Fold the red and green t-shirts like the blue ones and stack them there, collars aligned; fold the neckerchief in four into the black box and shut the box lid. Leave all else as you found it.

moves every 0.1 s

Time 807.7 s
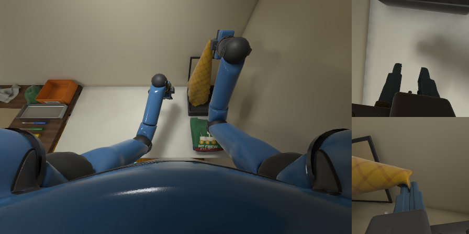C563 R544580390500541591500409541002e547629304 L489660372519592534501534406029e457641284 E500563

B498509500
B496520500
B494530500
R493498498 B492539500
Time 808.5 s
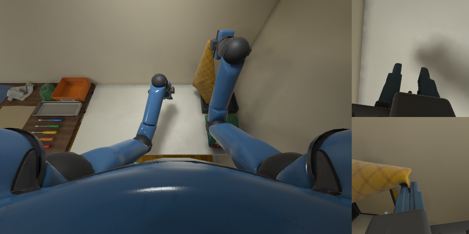C563 R544580390500541591500409541002e547629304 L489660372519592534501534406029e457641284 E500563

B491545499
B492539500
B494531501
B496521500
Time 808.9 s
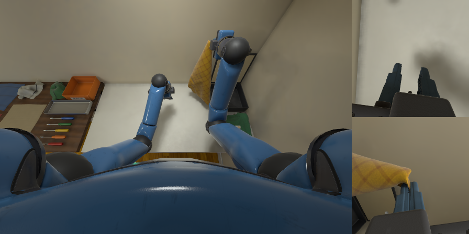C563 R544580390500540591499409540002e548629304 L490660372519592534501534406029e458641284 E500563

B498510500
hold
hold
hold
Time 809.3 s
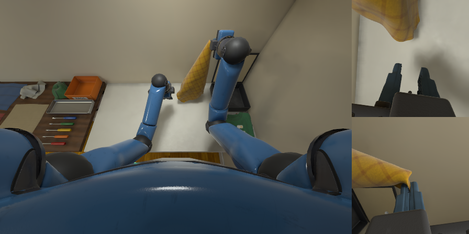C563 R544580390500541591500409541002e546629304 L489660372519592534501534406029e456641284 E500563

hold
hold
hold
hold
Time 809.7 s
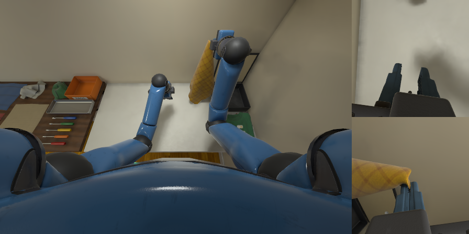C563 R544580390500541591500409541002e547629304 L489660372519592534501534406029e457641284 E500563

hold
hold
hold
hold
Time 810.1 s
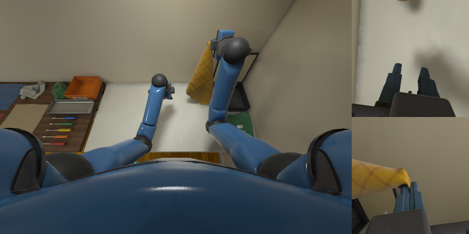C563 R544580390500541591500409541002e547629304 L489660372518592534501534406029e456641284 E500563

hold
hold
hold
hold
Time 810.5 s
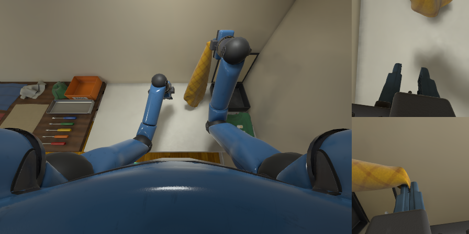C563 R544580390500541591500409541002e547629304 L489660372519592534501534406029e457641284 E500563

hold
hold
hold
hold
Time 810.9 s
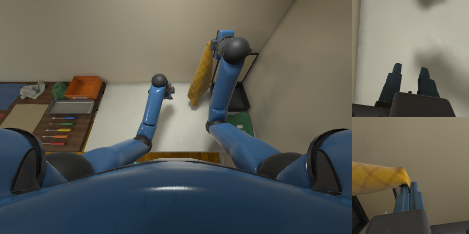C563 R544580390500541591500409541002e547629304 L489660372519592534501534406029e457641284 E500563

hold
hold
hold
hold
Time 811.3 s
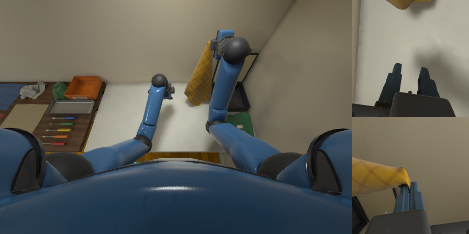C563 R544580390500541591500409541002e547629304 L489660372519592534501534406029e456641284 E500563

hold
hold
hold
hold
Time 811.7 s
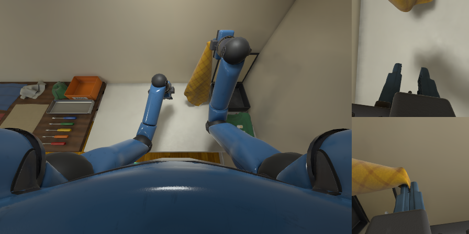C563 R544580390500541591500409541002e547629304 L489660372519592534501534406029e457641284 E500563

hold
hold
hold
hold
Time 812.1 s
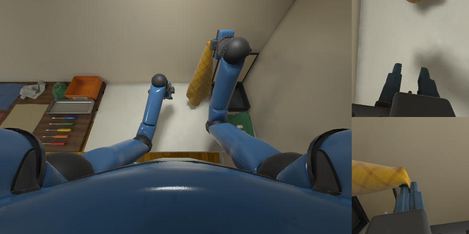C563 R544580390500541591500409541002e547629304 L489660372519592534501534406029e457641284 E500563

hold
hold
hold
hold
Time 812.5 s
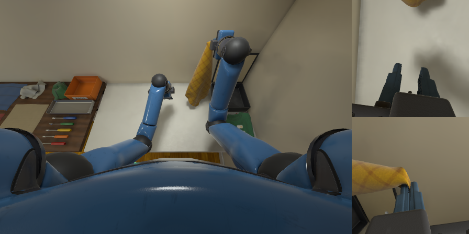C563 R544580390500541591500409541002e547629304 L489660372519592534501534406029e457641284 E500563

hold
hold
hold
hold
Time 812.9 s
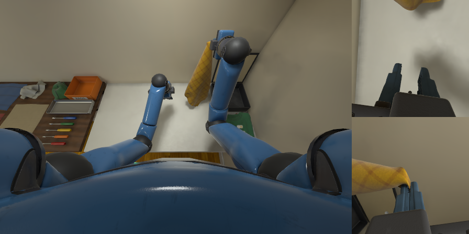C563 R544580390500541591500409541002e547629304 L489660372519592534501534406029e457641284 E500563

hold
hold
hold
hold
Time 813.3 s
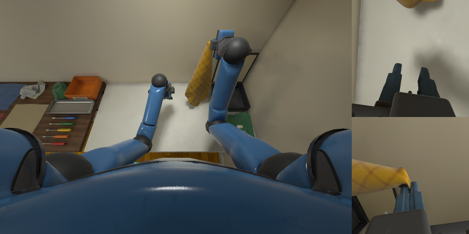C563 R544580390500541591500409541002e547629304 L489660372519592534501534406029e457641284 E500563

hold
hold
hold
hold
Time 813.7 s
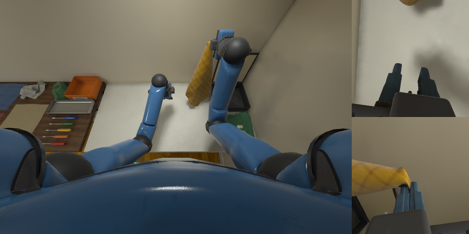C563 R544580390500541591500409541002e547629304 L489660372519592534501534406029e457641284 E500563

hold
hold
hold
hold
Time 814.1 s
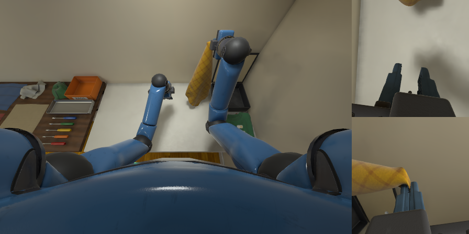C563 R544580390500541591500409541002e547629304 L489660372519592534501534406029e457641284 E500563

hold
hold
hold
hold
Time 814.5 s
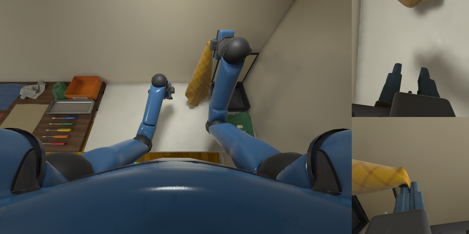C563 R544580390500541591500409541002e547629304 L489660372519592534501534406029e457641284 E500563

hold
hold
hold
hold
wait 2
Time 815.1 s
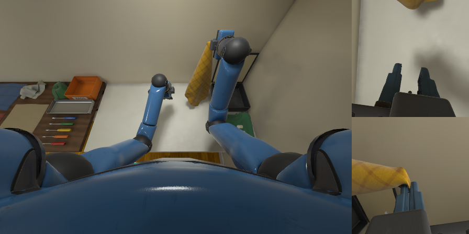C563 R544580390500541591500409541002e547629304 L489660372519592534501534406029e457641284 E500563

R494499505 L497500499
R486497510 L493500499500500500503
R476496517499500500500 L486500499500500501500
R468495523 L481500499
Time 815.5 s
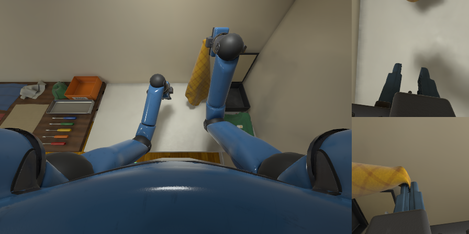C563 R538579394500541591500409541002e543627306 L486660372518592534500534406029e455641283 E500563

R464495525499500500500 L476500499499499501500
R464495523 L473500498499499502500
R469495518499500500500 L470499498499499502500
R475497512498500500500 L468499498499499502500
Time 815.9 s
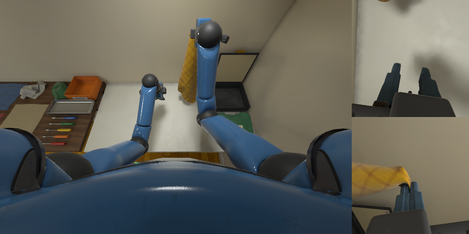C563 R523577404500543590500410543002e534620311 L474660371516593533501533406032e452642282 E500563

R483501503498500500500 L468500497499500502500
R488506495498500500500 L469500497499500502503
R490513489496500500500 L470500497499499502500
R491519484495499500500 L472500498499499502500
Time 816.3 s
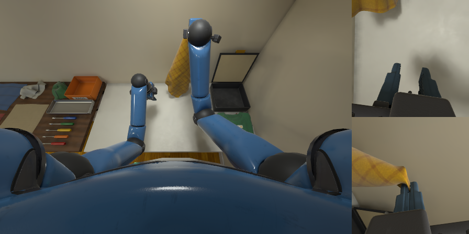C563 R516580403500547588500412547002e530620310 L460661370513594531501531405032e447643281 E500563

R492524480494500500500 L475500498500499502500
R493526478494500500500 L480500499
R494528476494500500500 L486500499500500501500
R495530475493500500500 L491499499499500501500
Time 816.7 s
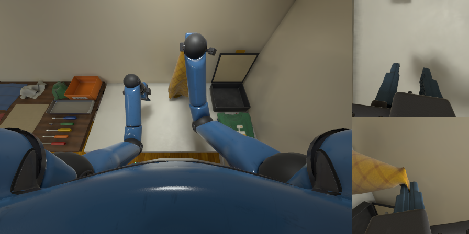C563 R514590395500554584500416554002e530626303 L452661370511594531501531405035e445643281 E500563

R497529475493500500500 L495499499
R499527475494500500500
R499527474494500500500
R499528473494500500500
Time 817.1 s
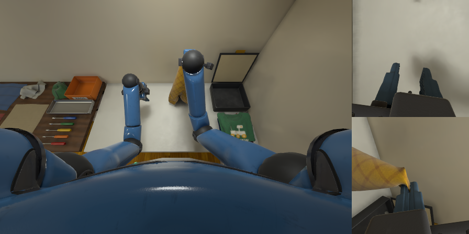C563 R512605382500562578500422562002e531633294 L450661369510595530501531405035e444643281 E500563

R500529470493500500500
R501531466493500500500
R500533463493500500500
R500534462492500500500
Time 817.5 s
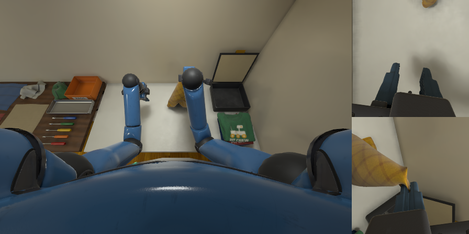C563 R512618368500570572500428570002e534641282 L450661369510595530501531405035e444643281 E500563

R500534461492500500500
R500534461493500500500
R500533462493500500500
R500531463493500500500
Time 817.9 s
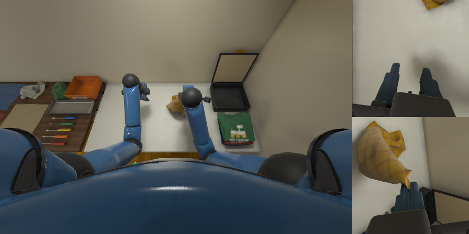C563 R512634351500577564500436577002e540647267 L450661369510595530501531405035e444643281 E500563

R500528466494500500500
R500525470495500500500
R500522474495500500500
R500517479496500500500
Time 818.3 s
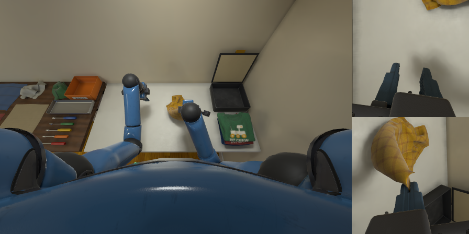C563 R512645337500582557500443582002e547650254 L450661369510595531501531405035e444643281 E500563

R500512485497500500500
R500508491498500500500
R500504495
R500501498499500500500
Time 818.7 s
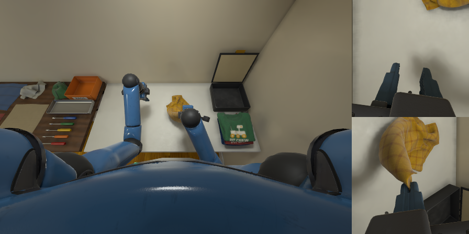C563 R513649332500584555500445584002e549650250 L450661369510595531501531405035e444643281 E500563

hold
hold
hold
hold
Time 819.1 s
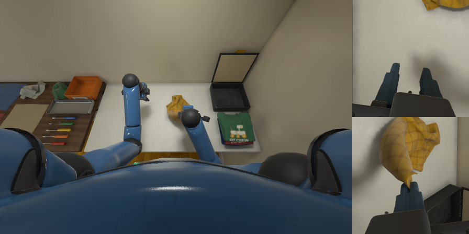C563 R513649332500584554500446584002e549650250 L450661369510595531501531405035e444643281 E500563

hold
hold
R501500500 L504501501500502501500
R502500501 L508502503500505502500
R504501501 L514503505499510503500
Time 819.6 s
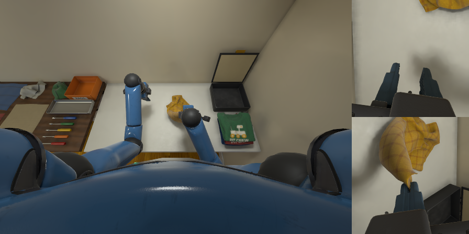C563 R513649333500584554500446584002e549650250 L452661370510595530495530405035e445643282 E500563

R505501500 L519505506498513504500
R504501500499500500500 L520505506498513505500
R504501500 L517504505499512504500
R504501500 L515503505499511503500
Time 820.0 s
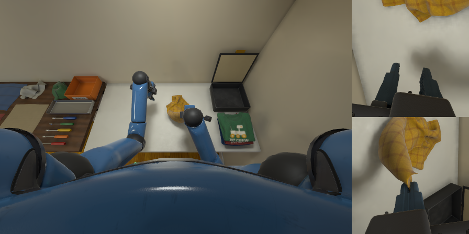C563 R515650333500584554500446584002e550650250 L460664373509596525474527407035e448641286 E500563

R504500500 L515504504499510503500
R504500500 L515504505499511504500
R504501500499500500500 L516504505499512504500
R504501501 L517504504499512503500
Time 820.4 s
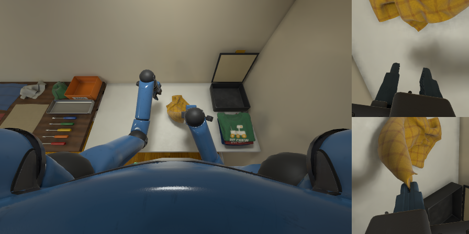C563 R517650333500585553500447585002e550650249 L467666375508597522457523413035e451639289 E500563

R504501501 L517505504499511503500
R503501500 L516505504499511504500
R503501500 L516504504499512504500
R504501500499500500500 L516504504499512503500
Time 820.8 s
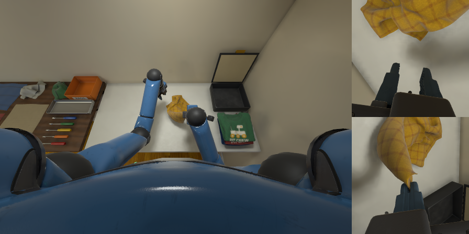C563 R518651333500585553500447585002e551650249 L475668377506598519441519421035e454637292 E500563

R504500500 L516505503499511503500
R503500500 L514504503499510503500
R503501500 L513504502499510502500
R503501500 L512504501498510502500
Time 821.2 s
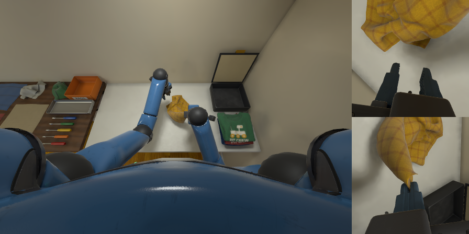C563 R520651333500585552500448585002e551650248 L481670378505599516428514432035e458635295 E500563

R502500500 L513504501498510503500
R502500500 L517506501499513503500
R502500500 L519509500498516503500
L517508500498514503500
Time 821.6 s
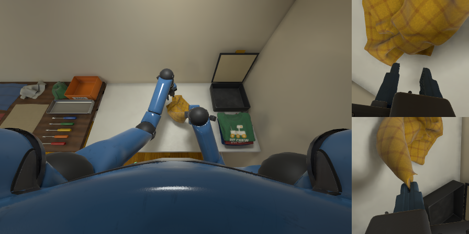C563 R521651333500585552500448585002e551650248 L488673379503599512415509448035e461633297 E500563

R501500500 L513506500499511502500
L511505500499510502500
L511505500498510502500
L510505500498510502500
